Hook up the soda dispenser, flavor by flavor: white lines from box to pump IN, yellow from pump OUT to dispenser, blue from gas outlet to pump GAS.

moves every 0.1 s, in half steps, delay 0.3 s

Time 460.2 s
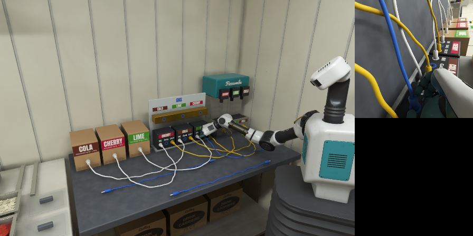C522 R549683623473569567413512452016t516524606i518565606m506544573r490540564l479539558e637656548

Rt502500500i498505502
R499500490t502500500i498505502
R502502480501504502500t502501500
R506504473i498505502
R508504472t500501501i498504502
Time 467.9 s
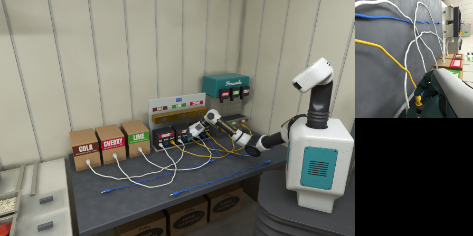C522 R521672586466578552429514431012t517528607i517566608m507543574r490540566l478539560e611657533

B545554485
B546555484
B545554485
B544553485
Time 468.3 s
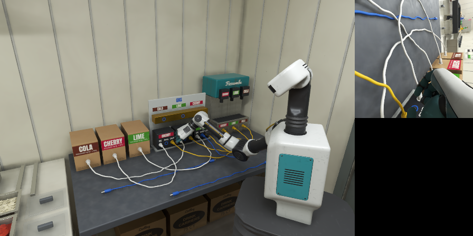C522 R502672578468578553426514434012t517528607i517566608m507543574r490540566l478539560e591657521

B543551485
B540549486
B538547487
B535542489
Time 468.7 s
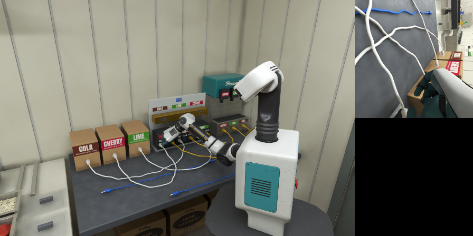C522 R482672569471578555423515438012t517528607i517566608m507543574r490540566l478539560e568657509

B532538490
B528534490
B523528492
B519522494
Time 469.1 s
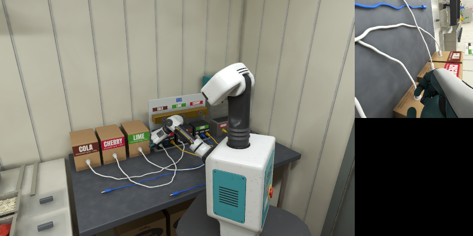C522 R465672563473578556421514441012t517528607i517566608m507543574r490540566l478539560e548657499

B513516495
B507510497
hold
R503494497500500500500
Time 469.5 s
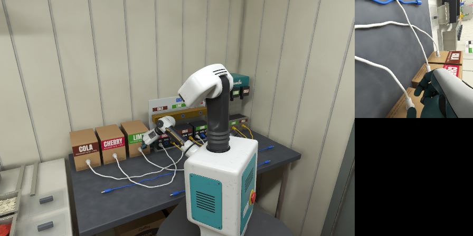C522 R454672560474578557419515443012t517528607i517566608m507543574r490540566l478539560e535657494

R501496497
hold
hold
hold
